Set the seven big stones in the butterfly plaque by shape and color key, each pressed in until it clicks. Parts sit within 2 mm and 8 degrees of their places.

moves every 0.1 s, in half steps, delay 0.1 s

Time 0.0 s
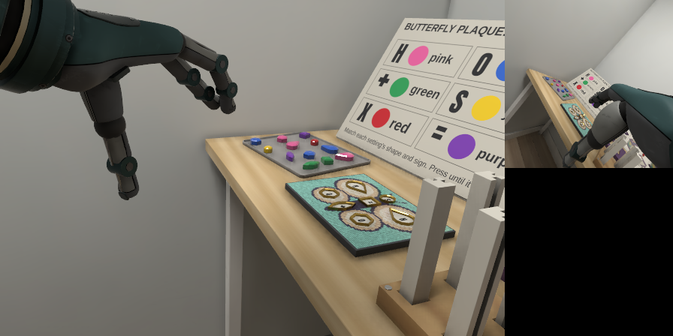C522 R483526336527588539557453568096t515488623i521606624m504606625e494430344

hold
B504500503
B514500510
B527500521
B541501531
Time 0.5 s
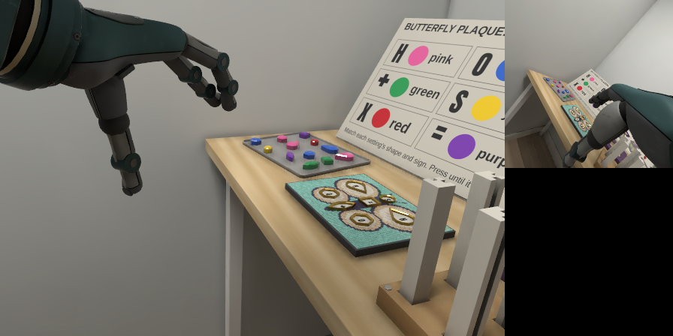C522 R484526341526588540555452569096t515488623i521606624m504606625e495430349

B552502540
B560502545
B564503548
R499500501 B565503549
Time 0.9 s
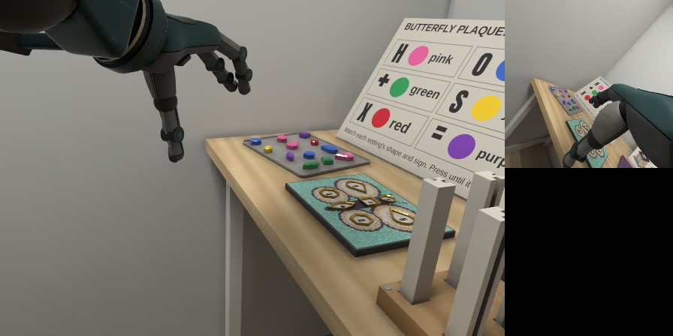C522 R488526363522588542547453574096t515488623i521606624m504606625e497430368

B562503547
B557502541
B549502536
B538501527
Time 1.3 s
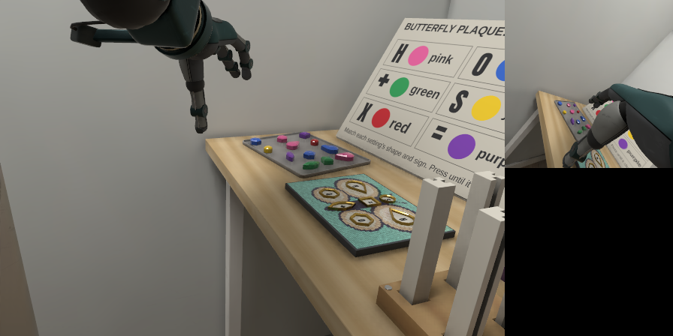C522 R489526389516588545537453580096t515488623i521606624m504606625e498430396

B523501517
B510500506
R500498494
hold
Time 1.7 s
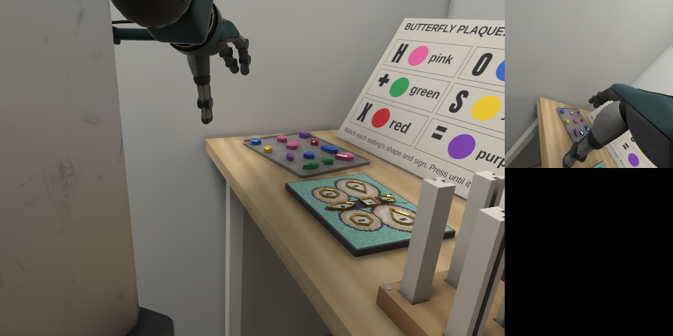C522 R489526399514588545533453582096t515488623i521606624m504606625e497430408

hold
hold
hold
hold
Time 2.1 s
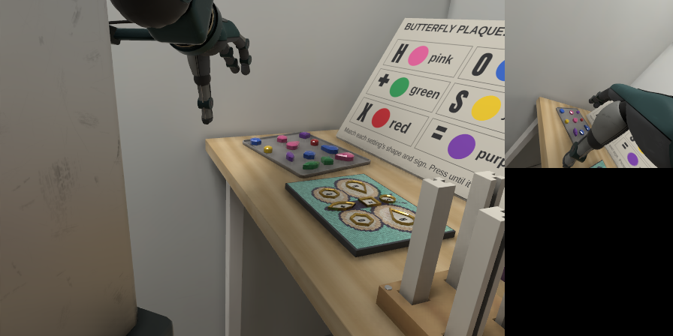C522 R489526398514588545534453581096t515488623i521606624m504606625e497430408

hold
Ri499500500m500491500
Ri497500500m500470494
Ri495500500m501448474
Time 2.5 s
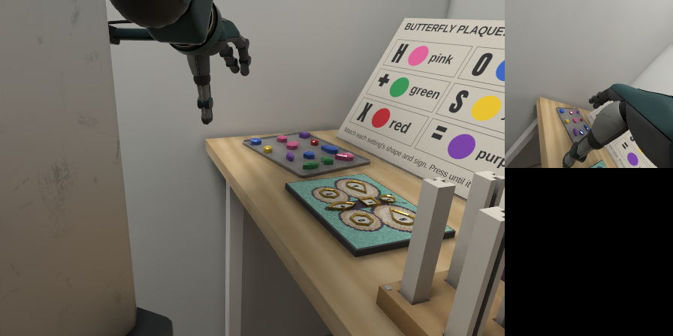C522 R489526398514588545534453581096t515488623i520606624m504593624e497430408

Ri495500500m502451454
Rm502472458
Rm501491476
hold
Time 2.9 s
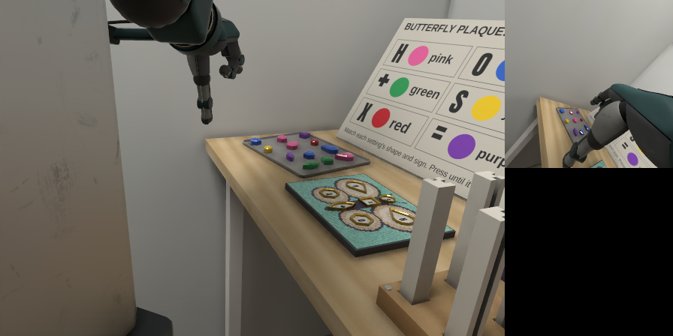C522 R489526398514588545534453581072t515488623i515605624m506544576e497430408

hold
hold
R515504513496504504500t500505502i500490502
R533508529491510508500t500511502i500483502
R556514548487516512500t500512501i500485501
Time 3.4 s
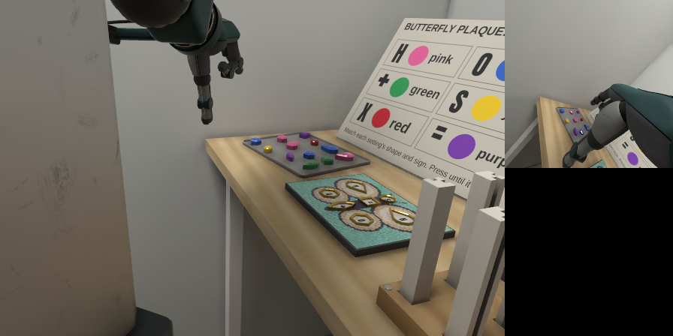C522 R491527400513589544536455582066t515490624i515599625m506543575e500426408

R574522561482520517500t500511500i500489500
R591530576477524523500i500489500
R602534584476528527500i500489500
R608536586476530530500t500503499i500489500
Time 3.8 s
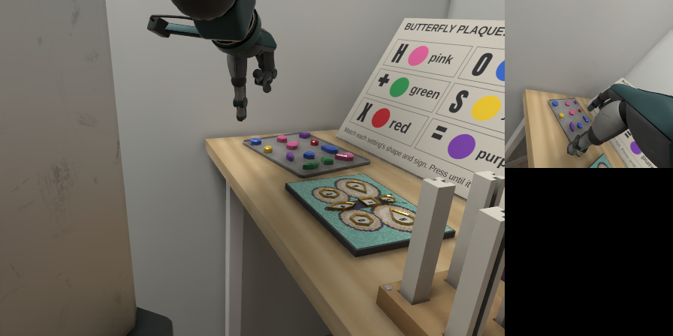C522 R506532413507595530553471580043t515504625i515582626m506543574e509409405

R605540583479528529500t500509500i500495500
R593542573483526525500t500511500i500494500
R575542557487522521500t500509500i500495500
R552538535491516516500t500509500
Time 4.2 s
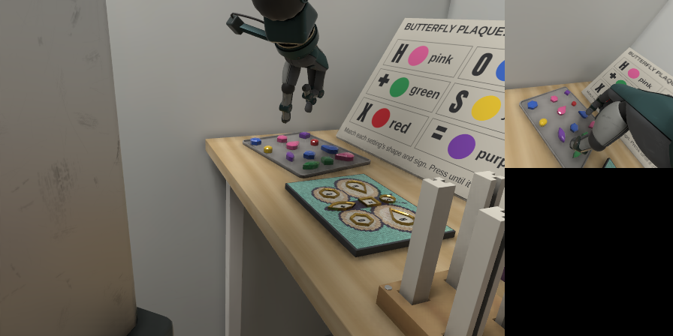C522 R524540428493598519570491571032t515511625i515574626m506543574e514404402

R531532520495508509500t500502500
R516522506497504503500t500503499i500494499m500500499
R507514501t500505500i500499500m500501500
R504508498i500501500
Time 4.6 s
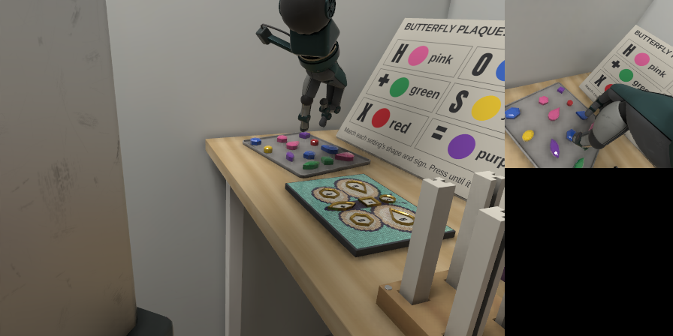C522 R531547433487598515575500566022t516518624i515568625m506543574e517408401

Rt500501500i500502500m500500501
Rt500502500
R500500500
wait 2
R497510500
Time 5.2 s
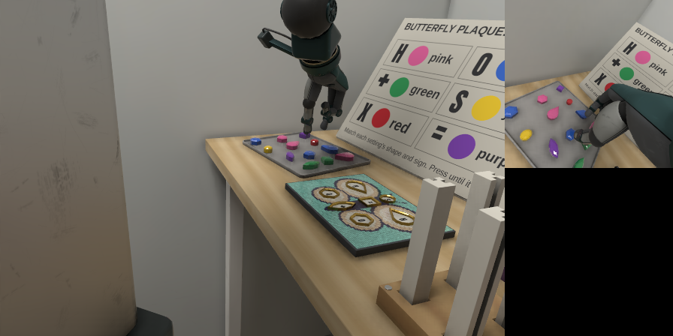C522 R531548433487598515575500566018t516523625i516569625m506544575e517409401

R494524497
R493544496
R493558496500498500500
R494552497
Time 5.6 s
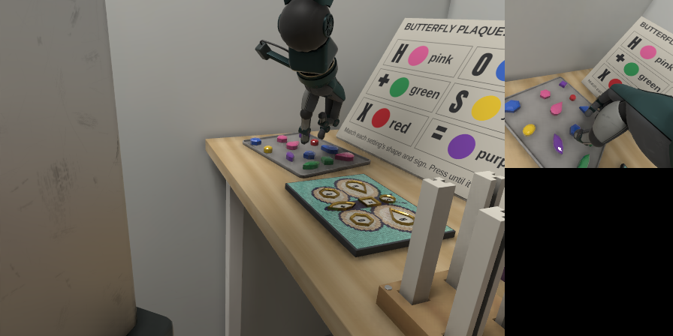C522 R530556433487598515575500566018t516523625i516569625m506544575e516417401

R496534499
R500518500
R501514499
R501510499
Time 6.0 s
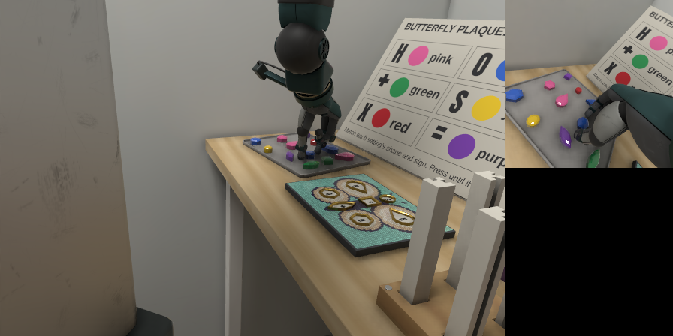C522 R530561433487598515575500566018t516523625i516569625m506544575e516422401

Rt499501500
R500510500
Rt498501500
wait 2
R501504499
R501498499i499501500
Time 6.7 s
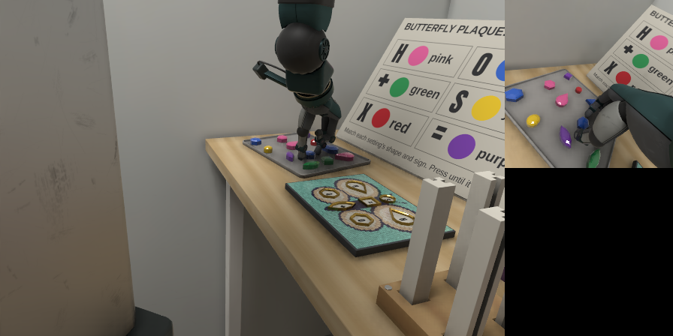C522 R530561433487598515575500566018t516524624i516570625m506544575e516422401

R500498500t498501500
R499498499
R499500499t500499500
R500502500t501499500
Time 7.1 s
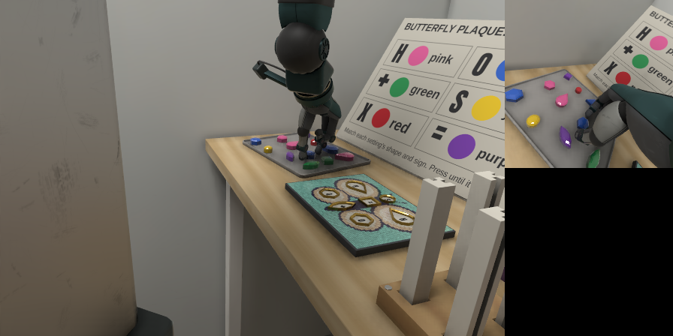C522 R529561433487598515575500566017t514524624i515570625m506544575e516422401

R500504500
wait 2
R500502500t500505500i500495500
hold
Ri500495500
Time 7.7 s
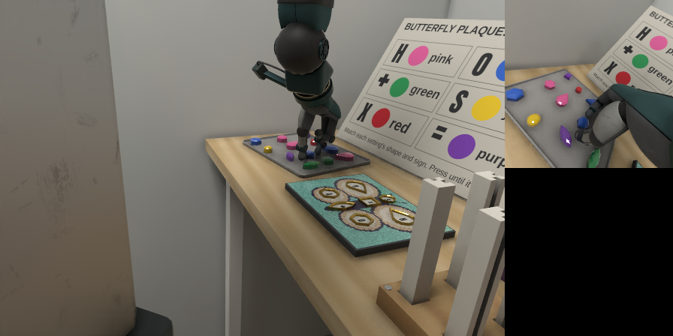C522 R529561433487598515575500566016t514525625i515568625m506543575e516422401

Rt500506500i500495500
hold
Rt501505499i501496499m500500499
Rt501511497i501492498m500500497
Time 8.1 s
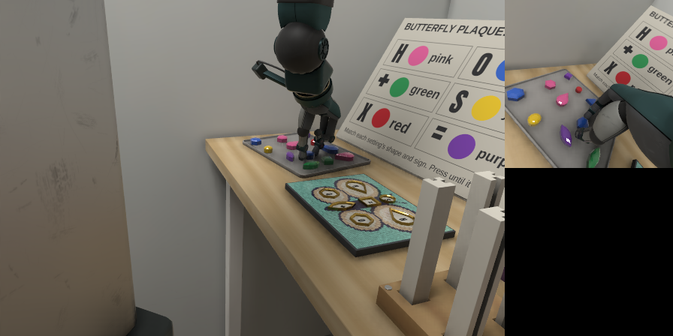C522 R529561432487598515575500566012t514526625i515563626m506543575e516422401

Rt501512497i501492498
Rm500500497
Rm500500497
Rm500500497
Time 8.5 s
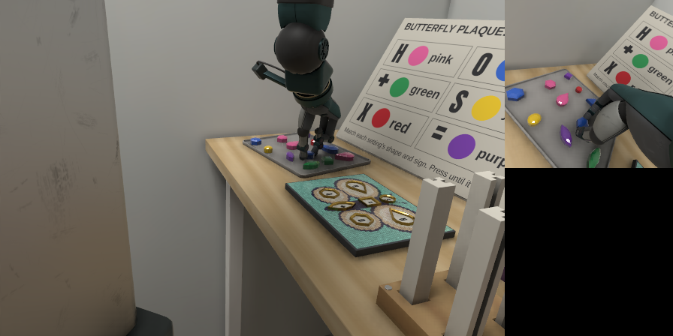C522 R529561433487598515575500566009t515528625i516561625m506544571e516422401

Rm500500497
hold
R501494501m500500497
R501482501
R501468487500502500500t501508498i501494498m500500497
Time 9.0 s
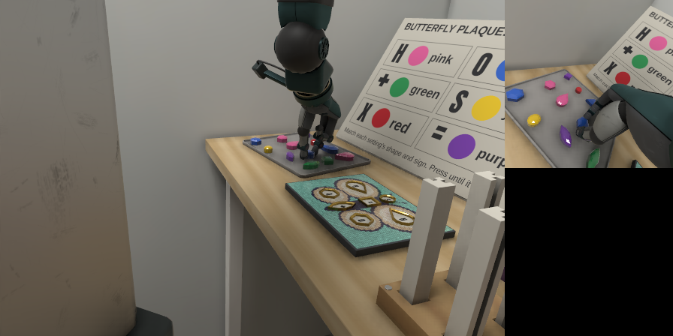C522 R529559433487598515575500566008t515529624i515561625m506544566e516420401

R501458466501506501500t501505499i501496499m500501498
R501460436501512501500t500504499m500501500
R502474408503518503500t500505499m500500502
R503486382503524503500i500494498
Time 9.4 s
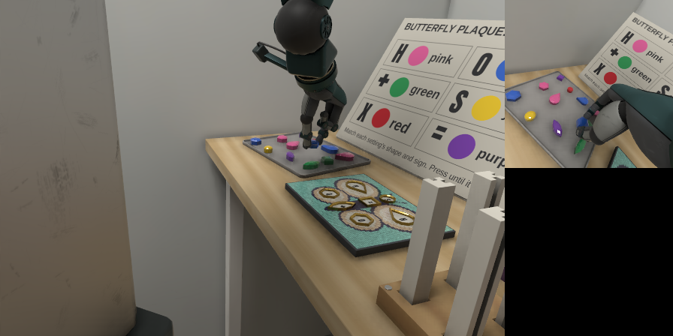C522 R530552421487598517580500560009t515529624i516562625m506544566e520413398

R502496365503530503500t501506499i501493498m500500501
R503502368503532503500t501507499m500500499
R502506384503530503500t501509498i501492498m500500498
R502508408501524501500
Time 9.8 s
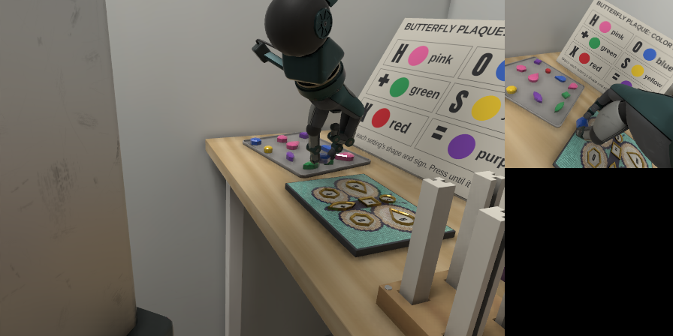C522 R530551399489597522590500544009t515529625i516561625m506544566e529416391

R502508435500518500500m500501498
R501510460500512500500t501507498i501494498
R502510480t500504499i500496499m500500501
R501508493m500499502
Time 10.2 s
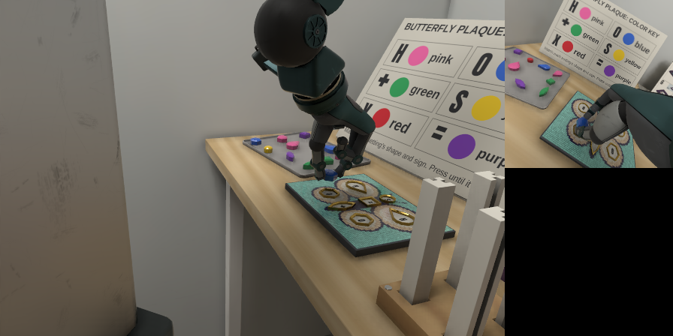C522 R530553387492597523594500534009t515529624i515562625m507545564e535421382

R501504499i501495499m500499503
hold
R501502499
hold
